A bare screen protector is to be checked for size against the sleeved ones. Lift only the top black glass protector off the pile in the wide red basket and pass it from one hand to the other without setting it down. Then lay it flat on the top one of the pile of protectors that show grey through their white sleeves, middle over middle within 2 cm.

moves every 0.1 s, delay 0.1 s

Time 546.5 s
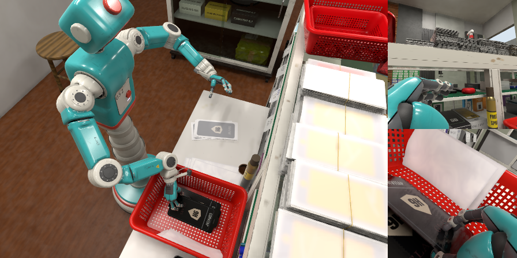C555 R489711320544589487471500404024t510516581i516545583m504556582r494528537l486527534e435659323 L523664407495531405421558522064t510508581i514431582m503430583r492430580l481431568e473648475

R499498499499500501500
R498498499498500500500t501510498i499492499m499495500
R498497500497500500500
R498497500498500501500
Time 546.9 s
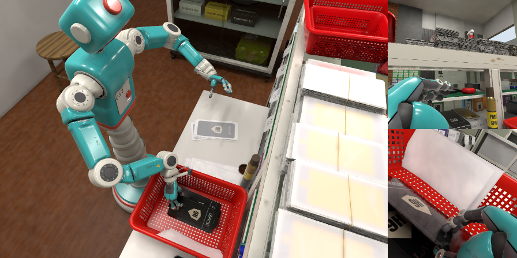C555 R489710320543589485471498404018t510520580i516543582m504552582r494528537l486527534e436659323 L523665407495531405421558522064t510508581i514431582m503430583r492430580l481431568e473648475

R499498499498500501500t501509498i498491497m500495499
R499497499498500501500
R499497500498500501500
R499497500498500501500t500508498i499491497
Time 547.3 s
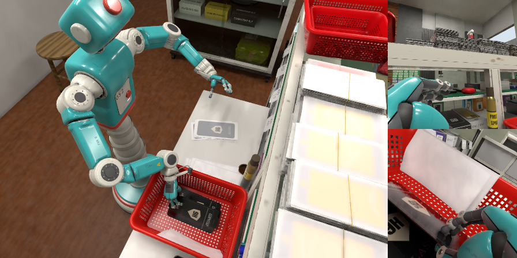C555 R489709320542589481471494405012t510523580i516541582m504548581r494528537l486527534e436659324 L523664407495531405421558522064t510508581i514431582m503430583r492430580l481431568e473648475

R499497499497500500500t500505499i499492498m500499501
R499497499497499500500t500500501i499494499m500501501
R499497500498499501500t500498501i499496499m500502501r499500501l500500501
R499496499497500501500t500501500i500495499m500500501
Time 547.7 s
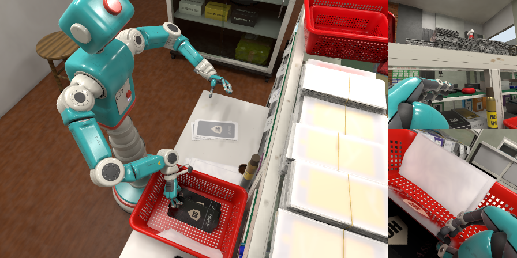C555 R489708320541588478471489405009t510524580i515539582m504547582r494528537l486527534e437659324 L523664407495531405421558522064t510508581i514431582m503430583r492430580l481431568e473648475

R498496499495500501500t500503499i500497499m500499500
R498495498494500502500t501504499i500498500r500500501
R498495498494500502500i500498500m500499499l500499501
R498495498494500502500
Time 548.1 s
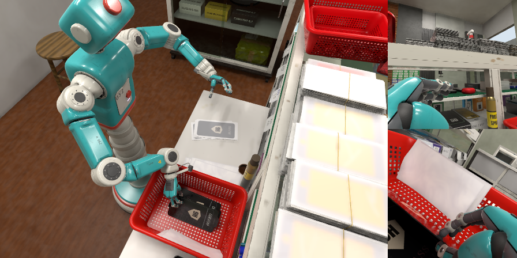C555 R488706319539588472472483406008t510524581i515537582m504547582r493528538l486527535e437659324 L523664407495531405421558522064t510508581i514431582m503430583r492430580l481431568e473648475

R499496499495500501500t500502500i499497499m500499500
R499496499495500501500
R498496498494500502500m500499500
R498495497494500502500t500503499m500499500
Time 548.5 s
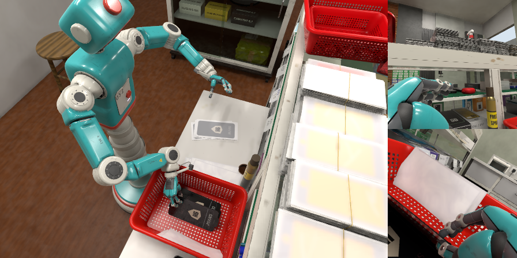C555 R488705319537586465472475407006t510525581i515536582m504546582r493528539l486526536e439659325 L523664407495531405421558522064t510508581i514431582m503430583r492430580l481431568e473648475

R498495496495500501500i500498500
R497496496496500501500m500499500
R497496495496500501500i500497499
R497496495495500501500m500499500
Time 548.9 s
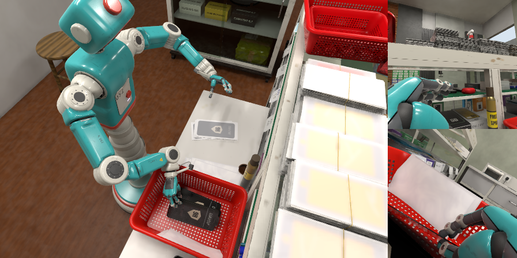C555 R488703317535584459473467410004t510526581i515535583m504545582r493528539l486526536e439659325 L523664407495531405421558522064t510508581i514431582m503430583r492430580l481431568e473648475

R498496496495500501500
R498496496495500502500
R498496496496500501500i500498500
R498497497t500504499m500499500
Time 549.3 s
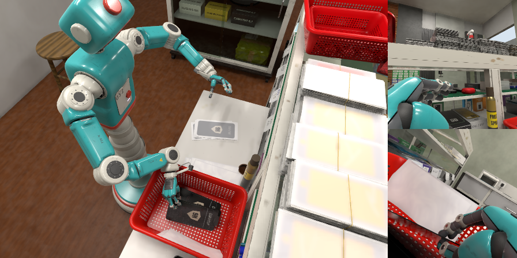C555 R487702315533582453474460412003t510526581i515534582m504544582r493528539l486526536e439658325 L523664407495531405421558522064t510508581i514431582m503430583r492430580l481431568e473648475

R498498499499500500500t500506498i499497499
Ri499496498m500498499r500500499l500501499
Rt500506498i499495498m500498499
Rt501506498
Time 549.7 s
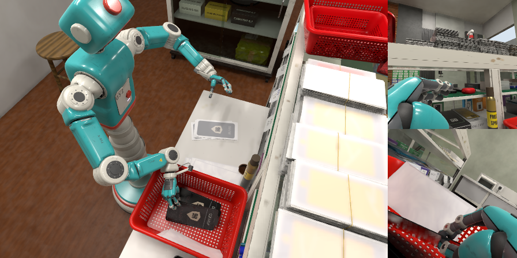C555 R487701314533581451474458413001t509527580i515534582m504543582r493528539l485527535e439658325 L523664407495531405421558522064t510508581i514431582m503430583r492430580l481431568e473648475

R499498499t502511495i498494497m500497499
R498496497t502515493i497492496m500495498
R497493496r500500499l500500499
R497492496t503514493i498490496
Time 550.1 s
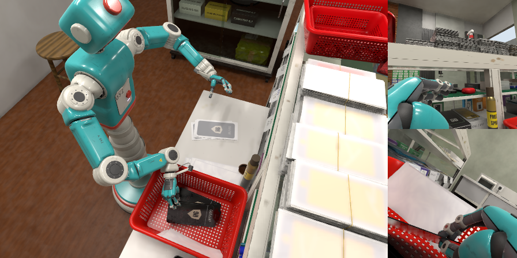C555 R487700314533581451474458413000t509528580i515534582m504539580r493528538l485527535e439658324 L523665407495531405421558522064t510508581i514431582m503430583r492430580l481431568e473648475

R497489497t504514493i499489496m500498500
R495485499i499488495
R493479502500499500500t504515493
R491472504501497499500e494486489
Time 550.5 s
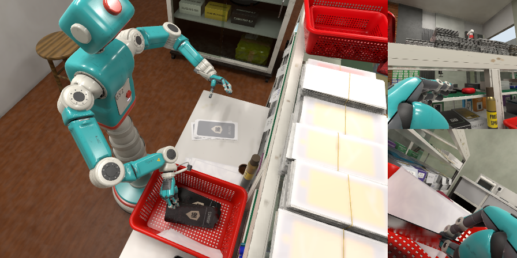C555 R486696313533581451474458413000t509529580i515533583m504538580r493528537l485527534e437656322 L523665407495531405421558522064t510508581i514431582m503430583r492430580l481431568e473648475

R492469506501495498500i497490496m499497499e502471486
R492472504501495498500t504517491i496489495m499496498e508461486
R491475502501496499500t505519489i496488494m499494497e508461489
R491475503501496499500t504517491i496490495m500496498r500501500e503467492
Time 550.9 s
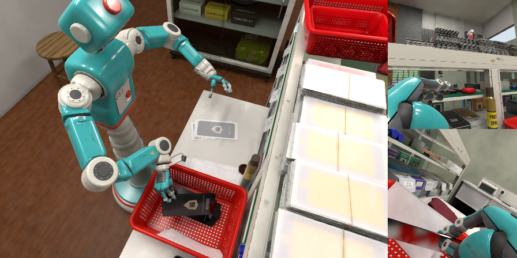C555 R483684315538581454478460411000t509529581i516532583m504538581r493528537l485527534e437645316 L523665407495531405421558523064t510508581i514431582m503430583r492430580l481431568e473648475

R494474507501492498500t504516492e497474493
R498474511502487496500m500497499
R504481515504483495500t505516492
R509488516504482495500
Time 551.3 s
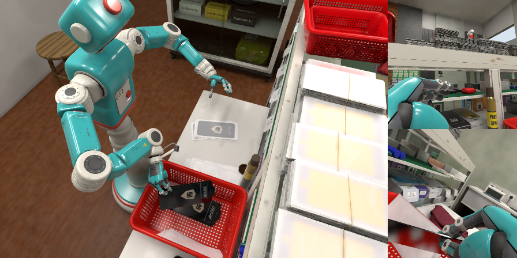C555 R481674318545580461488462408000t509529581i516532583m504538581r493529537l485527534e436634313 L523664407495531405421558523064t510508581i514431582m503430583r492430580l481431568e473648475

R513496516504482495500
R516500516503482494500
R516502516504482494500
R516502516504481495500
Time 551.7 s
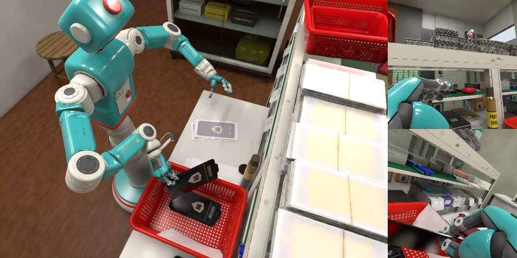C555 R487671325559578479509467406000t509529581i516532583m503539581r493529537l485527534e434633312 L523665407495531405421558523064t510508581i514431582m503430583r492430580l481431568e473648475

R516502516504481495500
R516502515504482494500
R516502515504482494500t505517491i496489494m500495497
R517502516504482494500t505516492i496489495e499506500
